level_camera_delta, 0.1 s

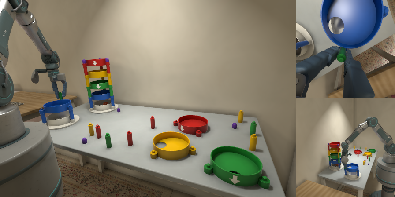R -598 250 1030, 0 100 0, -98 0 -22, 20. Base. Camera 397, -2 28 96, 100 6 0

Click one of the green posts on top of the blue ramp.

R500500500500500500522 B500500500
